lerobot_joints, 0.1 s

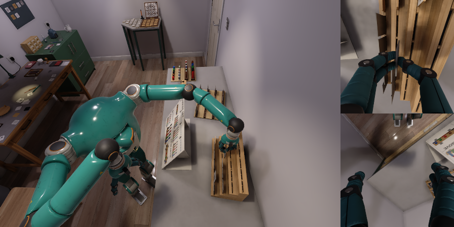R joints 104 57 -51 112 115 -110 -5, 352 -120 366, 0 0 -100, 0 100 0, 126, tips 0 -75 146, 12 74 147, -12 74 147. L joints 95 56 -88 53 -74 84 42, 599 345 160, -2 -2 -100, 89 45 -3, 0, tips 0 7 144, 12 -7 146, -12 -7 146. Torso joints 478. Base. Camera 686 -172 1041, -45 48 -76, 79 61 -8
{"right_j1.pos": 104.3, "right_j2.pos": 57.0, "right_j3.pos": -50.5, "right_j4.pos": 112.0, "right_j5.pos": 115.1, "right_j6.pos": -110.1, "right_j7.pos": -4.7, "right_grip.pos": 100, "right_thumb_x.pos": 0.0, "right_thumb_y.pos": -74.9, "right_thumb_z.pos": 145.6, "right_index_x.pos": 11.5, "right_index_y.pos": 73.6, "right_index_z.pos": 146.7, "right_middle_x.pos": -11.5, "right_middle_y.pos": 73.6, "right_middle_z.pos": 146.7, "left_j1.pos": 95.2, "left_j2.pos": 56.1, "left_j3.pos": -88.1, "left_j4.pos": 52.7, "left_j5.pos": -74.1, "left_j6.pos": 84.0, "left_j7.pos": 41.8, "left_grip.pos": 0, "left_thumb_x.pos": 0.0, "left_thumb_y.pos": 6.7, "left_thumb_z.pos": 144.4, "left_index_x.pos": 11.5, "left_index_y.pos": -7.0, "left_index_z.pos": 146.4, "left_middle_x.pos": -11.5, "left_middle_y.pos": -6.7, "left_middle_z.pos": 146.3, "t1.pos": 477.8, "forward.pos": 0.0, "left.pos": 0.0, "turn_left.pos": 0.0}

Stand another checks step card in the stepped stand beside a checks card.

{"right_j1.pos": 104.2, "right_j2.pos": 57.0, "right_j3.pos": -50.5, "right_j4.pos": 112.1, "right_j5.pos": 115.1, "right_j6.pos": -110.0, "right_j7.pos": -4.7, "right_grip.pos": 100, "right_thumb_x.pos": 0.0, "right_thumb_y.pos": -74.9, "right_thumb_z.pos": 145.6, "right_index_x.pos": 11.5, "right_index_y.pos": 73.6, "right_index_z.pos": 146.8, "right_middle_x.pos": -11.5, "right_middle_y.pos": 73.6, "right_middle_z.pos": 146.8, "left_j1.pos": 94.0, "left_j2.pos": 54.9, "left_j3.pos": -88.2, "left_j4.pos": 51.8, "left_j5.pos": -74.5, "left_j6.pos": 82.7, "left_j7.pos": 42.0, "left_grip.pos": 0, "left_thumb_x.pos": 0.0, "left_thumb_y.pos": -20.4, "left_thumb_z.pos": 126.8, "left_index_x.pos": 11.5, "left_index_y.pos": 14.9, "left_index_z.pos": 134.4, "left_middle_x.pos": -11.5, "left_middle_y.pos": 15.4, "left_middle_z.pos": 134.5, "t1.pos": 477.8, "forward.pos": -0.1, "left.pos": -0.1, "turn_left.pos": 0.0}
